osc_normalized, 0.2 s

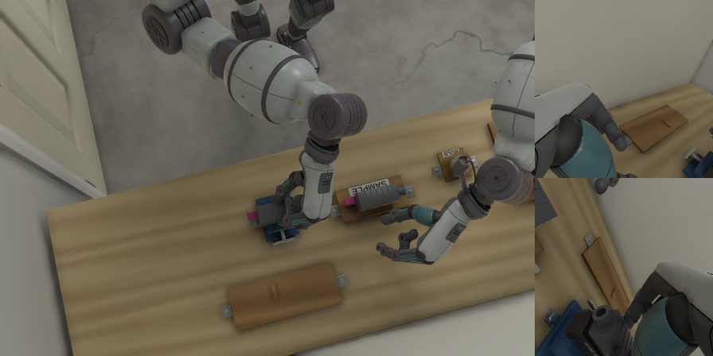R 635 -251 105, -10 -63 -77, 99 -16 0, 15, tips 21 33 153, 23 81 155, 9 56 79. L 762 -74 102, -39 -60 -70, -84 55 0, 19, tips 21 -30 153, 23 -86 155, 9 -54 93. Base. Camera 794 -353 1368, -18 8 -98, 38 93 0

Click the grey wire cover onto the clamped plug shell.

[0.001, -0.003, -0.022, 0.000, 0.000, 0.000, 1.00, 0.000, 0.000, 0.000, 0.000, 0.000, 0.000, 0.000, 0.000, 0.000, 0.000, 0.000, 0.000, 0.000, 0.000, 0.000, 0.67, 0.000, 0.000, 0.000, 0.000, 0.000, 0.000, 0.000, 0.000, 0.000, 0.000, 0.000, 0.000]
